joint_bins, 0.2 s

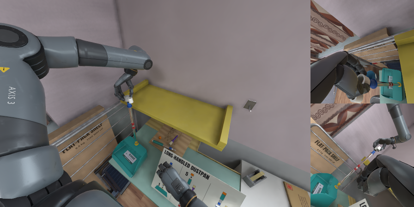R joints 45 49 -101 120 -70 -34 108, 309 114 1146, 39 55 -74, 21 73 65, 0, tips 15 42 122, 24 52 125, 6 52 125, -13 51 121. L joints -51 138 47 95 115 -102 142, 484 420 1359, -7 -22 -97, 52 -84 15, 22, tips 17 -26 124, 25 -63 125, 6 -67 124, -14 -60 121. Torso joints 930. Head 29 38. Camera 124 44 1698, 69 38 -62, 48 -88 0

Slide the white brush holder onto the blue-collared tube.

128 127 128 128 130 127 125 0 128 128 128 128 128 128 128 128 128 128 128 128 129 126 128 129 127 128 128 19 128 128 128 128 128 128 128 128 128 128 128 128 128 128 128
